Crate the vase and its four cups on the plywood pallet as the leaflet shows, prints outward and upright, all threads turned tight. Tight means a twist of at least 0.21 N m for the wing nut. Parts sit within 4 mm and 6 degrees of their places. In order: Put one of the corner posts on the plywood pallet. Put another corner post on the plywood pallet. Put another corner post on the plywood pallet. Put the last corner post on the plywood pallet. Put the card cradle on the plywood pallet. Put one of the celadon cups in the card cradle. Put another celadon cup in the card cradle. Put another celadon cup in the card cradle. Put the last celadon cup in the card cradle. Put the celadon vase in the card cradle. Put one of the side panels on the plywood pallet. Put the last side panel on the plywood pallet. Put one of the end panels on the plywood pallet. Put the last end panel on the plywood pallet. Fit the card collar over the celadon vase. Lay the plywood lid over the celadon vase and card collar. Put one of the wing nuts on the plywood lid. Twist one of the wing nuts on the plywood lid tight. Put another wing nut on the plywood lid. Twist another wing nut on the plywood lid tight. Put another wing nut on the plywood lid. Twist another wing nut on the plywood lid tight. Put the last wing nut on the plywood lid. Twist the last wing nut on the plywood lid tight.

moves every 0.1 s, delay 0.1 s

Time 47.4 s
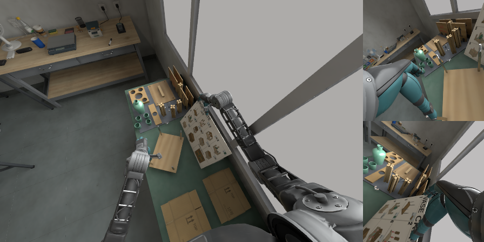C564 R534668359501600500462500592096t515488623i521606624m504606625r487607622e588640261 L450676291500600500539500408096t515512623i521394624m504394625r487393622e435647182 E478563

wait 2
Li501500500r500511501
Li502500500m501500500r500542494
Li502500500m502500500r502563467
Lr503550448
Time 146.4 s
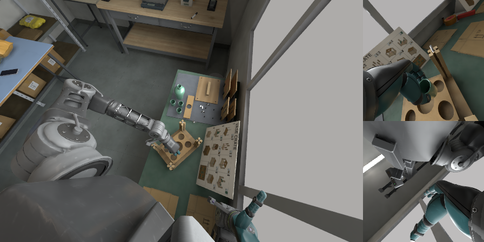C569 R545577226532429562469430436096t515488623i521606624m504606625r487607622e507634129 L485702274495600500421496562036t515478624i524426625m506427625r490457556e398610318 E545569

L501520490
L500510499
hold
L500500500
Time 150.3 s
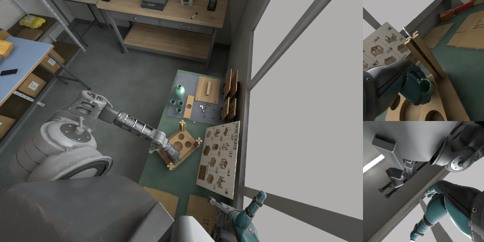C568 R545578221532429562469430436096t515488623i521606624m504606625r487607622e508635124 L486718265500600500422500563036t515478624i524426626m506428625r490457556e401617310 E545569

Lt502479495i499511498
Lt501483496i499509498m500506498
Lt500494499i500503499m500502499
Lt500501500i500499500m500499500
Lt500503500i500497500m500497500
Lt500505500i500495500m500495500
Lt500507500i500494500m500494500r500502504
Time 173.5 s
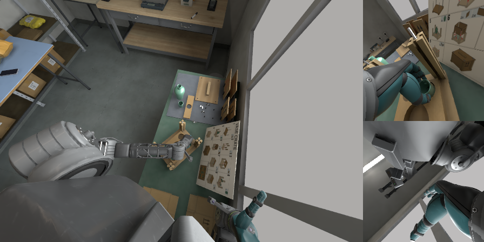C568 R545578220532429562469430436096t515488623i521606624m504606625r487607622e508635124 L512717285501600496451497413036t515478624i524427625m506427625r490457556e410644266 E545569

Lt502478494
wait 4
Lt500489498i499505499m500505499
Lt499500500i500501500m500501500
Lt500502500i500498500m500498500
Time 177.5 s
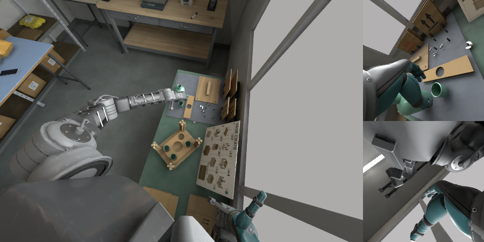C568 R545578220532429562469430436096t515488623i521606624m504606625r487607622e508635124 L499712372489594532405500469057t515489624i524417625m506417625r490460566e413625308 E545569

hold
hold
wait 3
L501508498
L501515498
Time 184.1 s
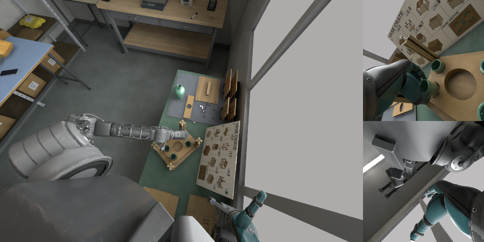C568 R545578221532429562469430436096t515488623i521606624m504606625r487607622e508635124 L498713300503596529400504498036t516476624i524425625m506426625r490457556e392628288 E545569

L500513500
L500509500
L500506500
hold
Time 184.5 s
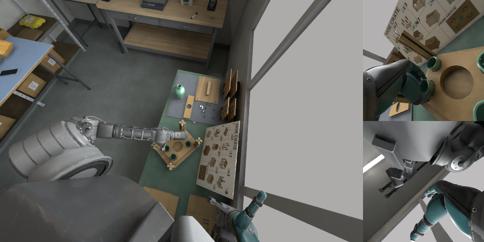C568 R545578221532429562469430436096t515488623i521606624m504606625r487607622e508635124 L499718300503596529400504498036t516476624i524425625m506425625r490457556e393629287 E545569

hold
Lt501477493i498513498m500512497
hold
hold
hold
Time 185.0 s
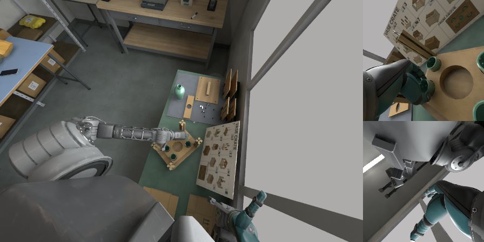C568 R545578220532429562469430436096t515488623i521606624m504606625r487607622e508635124 L499718300503596529400504498036t515476624i524425625m506425625r490457556e393629286 E545569

hold
Lt501488497i499507499m500506498
Lt500501500i500501500m500501500
Lt500502500i500498500m500498500
Lt500504500i500496500m500496500
L500501501t500508500i500494500m500493500r500501502
Lt500508500i500495500r500501505
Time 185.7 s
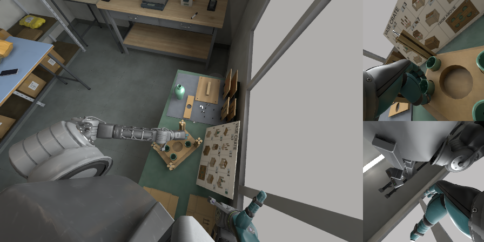C568 R545578220532429562469430436096t515488623i521606624m504606625r487607622e508635124 L498718300503596529400504498043t515480624i524421626m505422625r490457556e393629286 E545569

Li500499500m501500500r500501505
Lt500502500i500502500r500501505
L500495499t500494500i500511500m501511500r500502506
L500487499t500494500m500505500
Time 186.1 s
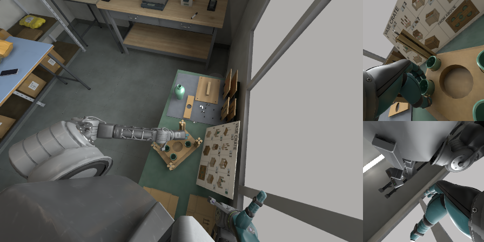C568 R545578220532429562469430436096t515488623i521606624m504606625r487607622e508635124 L498718300503596529400504498052t515486624i524419626m506420625r490458561e393630287 E545569

L500474500i500506500m500505500
L500459501t500497500i500503500m500503500e490482518
L500447501t500506500i500492500m500494500
L500441500
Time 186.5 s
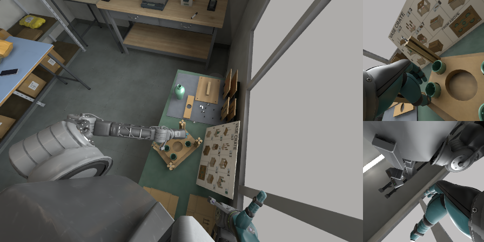C568 R545578220532429562469430436096t515488623i521606624m504606625r487607622e508635124 L498705300503596529400504498038t515480624i524428626m506427625r490460566e389623293 E545569

L500444508499499500500
L500451524498498500500
L499462542496497501500
L499475553495496501500
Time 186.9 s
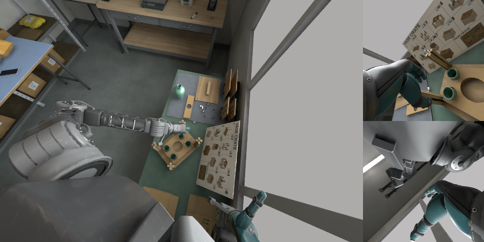C569 R545577226532429562469430436096t515488623i521606624m504606625r487607622e507634129 L498682312502596528400504496052t515487624i524420626m506420625r490460566e386609309 E545569

L499485559495495500500
L499492562495494500500
L499495563494494500500
L499498563494495500500
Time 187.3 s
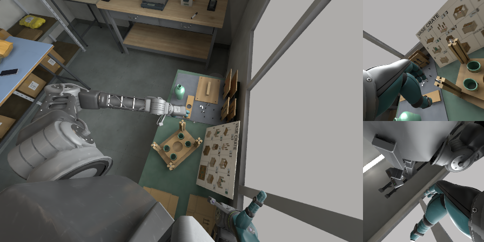C568 R545578220532429562469430436096t515488623i521606624m504606625r487607622e508635124 L498678330500598520401502489052t515487624i524420626m506420625r490460566e389601312 E545569

L499500563495495500500
L499502563495494500500
L499504562494494499500
L498505562494495499500
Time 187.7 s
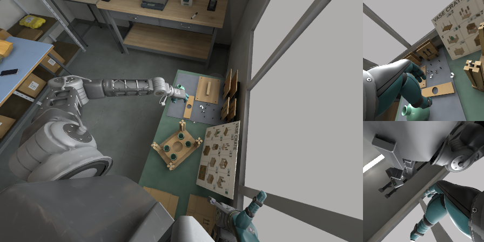C568 R545578220532429562469430436096t515488623i521606624m504606625r487607622e508635124 L497678356498599512402501481052t515487624i524420626m506420625r490460566e396602317 E545569

L498508562495495499500
L499510562495495499500
L498513559496495499500
L498515553496495500500
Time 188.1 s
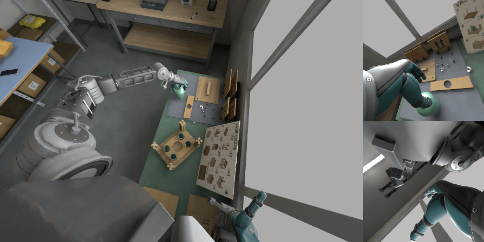C568 R545578220532429562469430436096t515488623i521606624m504606625r487607622e507635124 L497681378499600504403500475052t515487624i524420626m506420625r490460566e406607319 E545569

L498517539497496500500
L499517522
L498514509
hold
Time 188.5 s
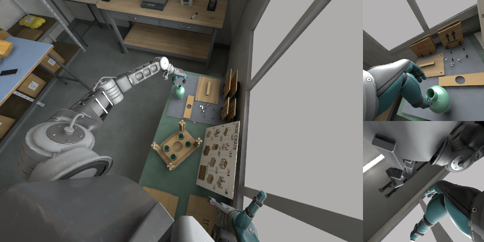C568 R545578220532429562469430436096t515488623i521606624m504606625r487607622e507635124 L496688395500600499405500470052t515487624i524420626m506420625r490460566e423613321 E545569

hold
hold
hold
hold
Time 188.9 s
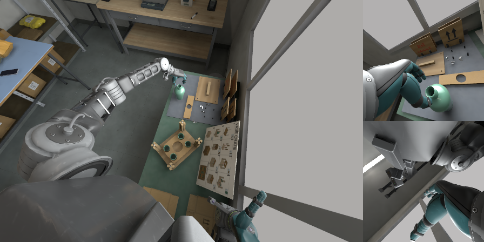C568 R545578220532429562469430436096t515488623i521606624m504606625r487607622e508635124 L496689395500600500405500470052t515487624i524420626m506420625r490460566e423613321 E545569

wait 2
L500508500500499500500
L500516500
L501521499
L501521499
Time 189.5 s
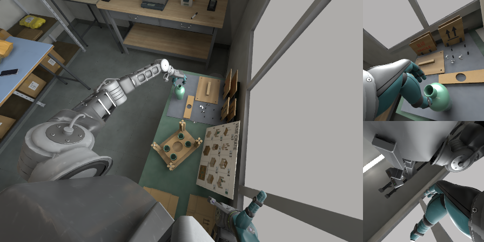C568 R545578220532429562469430436096t515488623i521606624m504606625r487607622e508635124 L496693395500600500405500469052t515487624i524420626m506420625r490460566e426615321 E545569

L500518500
L500514500
L500508501
hold
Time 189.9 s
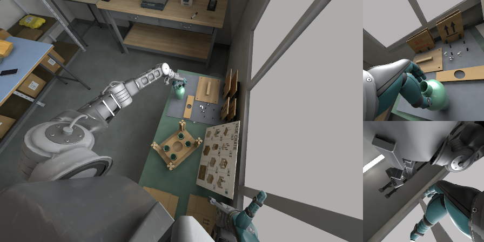C568 R545578221532429562469430436096t515488623i521606624m504606625r487607622e508635124 L496700395500600500405500469052t515487624i524420626m506420625r490460566e431616320 E545569

hold
Lt500493500i500506500m500506500
Lt500487500i500512500m500512500
Lt500488500i500513500m500512500
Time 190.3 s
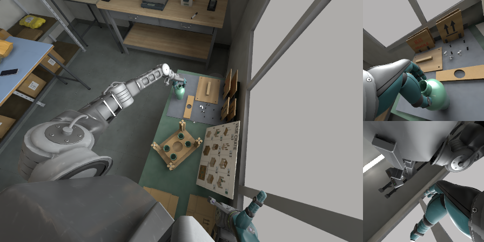C568 R545578220532429562469430436096t515488623i521606624m504606625r487607622e508635124 L496700395500600500405500469040t515481624i524426626m506426625r490460566e431616320 E545569

Lt500490500i500506500m500505500
Lt500503500i500505500m500505500
Lt501487496i499509497m500507497r500500499
Lt503470489i498517494m499515494r500500497
Lt505458481i497520492m499518491
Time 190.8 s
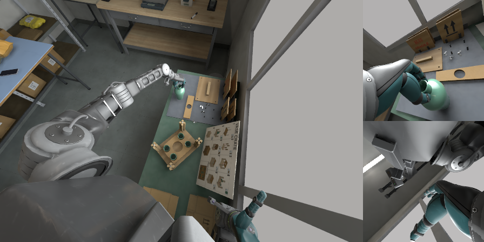C568 R545578220532429562469430436096t515488623i521606624m504606625r487607622e508635124 L496700395500600500405500469027t515475624i524434625m507434625r490460565e431616320 E545569

L500499500t505461483m499517492r500500497
Lt505460482i497521492m499519491r500500497
Lt505463484i497520493m499518492r500500497
Lt504467487i497518494m500516494r500500497
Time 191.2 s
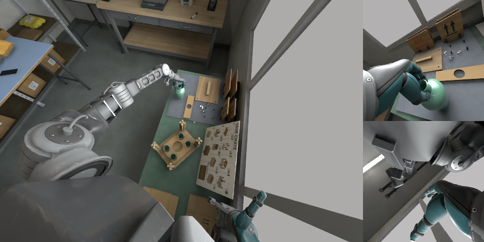C568 R545578220532429562469430436096t515488623i521606624m504606625r487607622e508635124 L496700395500600500405500469024t515473624i525435625m505434624r490460561e431616320 E545569

Lt503472490i497515495m500513495r500499497
L500498500t502479494i497512497m500510497
L500491500t502483495i498510497m500508497r500499498
L500481500t502485497i498509498m500507498r500499498
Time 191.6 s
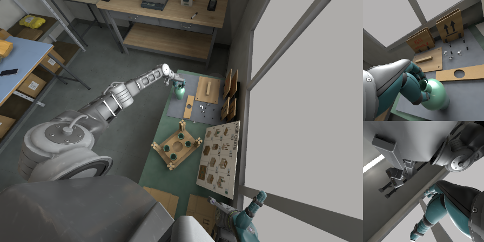C568 R545578220532429562469430436096t515488623i521606624m504606625r487607622e508635124 L496700394500600500405500469026t515474624i524434625m506434625r490459558e430616320 E545569

L500465500t502487497i498508498m500506498
L500451496499501500500t502482495i498510497m500508497r500499499
L500444487500505500500t502480495
L499444477500508500500t502478493i498512496m500510496e461476504
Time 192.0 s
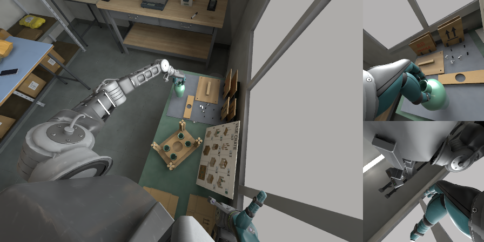C569 R545577226532429562469430436096t515488623i521606624m504606625r487607622e507634129 L495683399500600500405500470026t515475624i524434626m506434625r490458556e417609327 E545569

L499449467499511500500t502476492i498513496m500511496e463475502
L499453461499514500500e466475501
L500458455499516500500t502475492i498514496
L499462451499517500500
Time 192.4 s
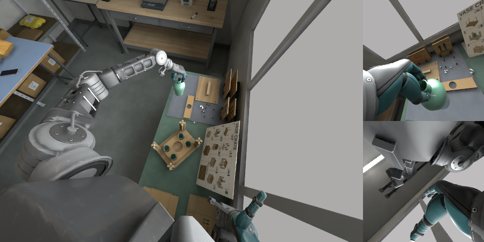C568 R545578220532429562469430436096t515488623i521606624m504606625r487607622e508635124 L496664380499600501401499487025t515474624i524434625m506434625r490457556e403601322 E545569

L499466448499518499500
L499470446499519500500t501478493i498513496
L499474444499520500500
L499478443499520500500t501480494i499512496m500510496
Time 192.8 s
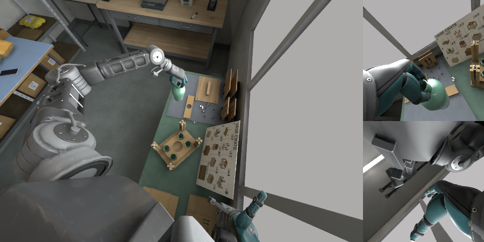C568 R545578220532429562469430436096t515488623i521606624m504606625r487607622e508635124 L495652361499600501400499509026t515474624i524434626m506434625r490457556e395593321 E545569

L498483441499521500500m500509496
L499486440499521500500i498511497
L499491440499521499500
L499495439499521499500i498511497
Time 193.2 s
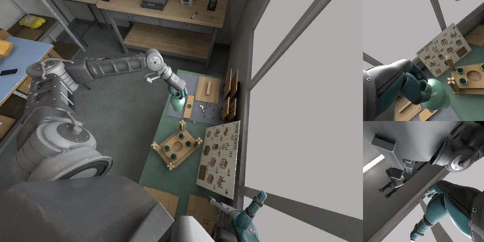C568 R545578220532429562469430436096t515488623i521606624m504606625r487607622e508635124 L495644334499600501408499540026t515474624i524434625m506434625r490457556e389585320 E545569

L499502439499521500500
L499507440499521500500t502479493i498512496m500510496
L499515442499520500500
L498522445499519500500
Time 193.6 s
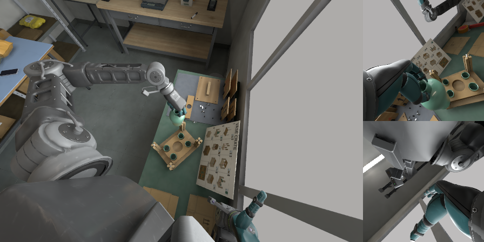C568 R545578220532429562469430436096t515488623i521606624m504606625r487607622e508635124 L494646309500600500424500565026t515474624i524434625m506434625r490457556e390589319 E545569

L499531450499518500500t502475492i498514496m500512496
L499539456499516500500t503473491m499512495
L500547465500512500500i498515496m499513495
L500552473500509500500
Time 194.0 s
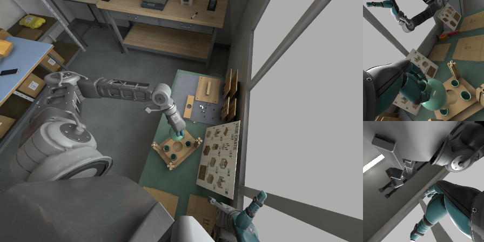C568 R545578220532429562469430436096t515488623i521606624m504606625r487607622e508635124 L493660289500600499442500582025t515474624i524434626m506434625r490457556e395602316 E545569

L500551483500506500500t502475492i498514496m500512496
L500546490t502477493i498513496m500511496
L500534497500501500500t502479494i498512496m500510496
L499522499t502481495i498511497m500509497
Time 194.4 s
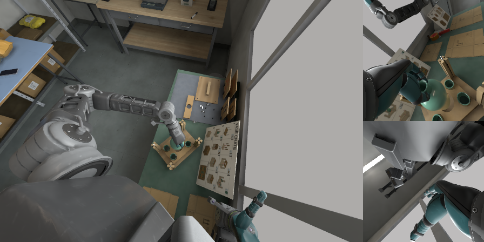C569 R545576226532429562469430436096t515488623i521606624m504606625r487607622e507634129 L493680288499600499448500585026t515474624i524434626m506434625r490457556e397611317 E545569

L500510500t502483495i498510497m500508497
Li499509497m500507497
Lt502483496
Lt502481495i498510497m500508497
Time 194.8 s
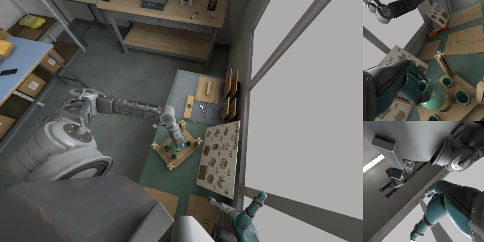C568 R545578220532429562469430436096t515488623i521606624m504606625r487607622e508635124 L493685282499600499449500586026t515475624i524434626m506434625r490457556e398613311 E545569

Lt502477493i498512496m500510496
Lt502476492i498513496m500511496
hold
Lt502476492
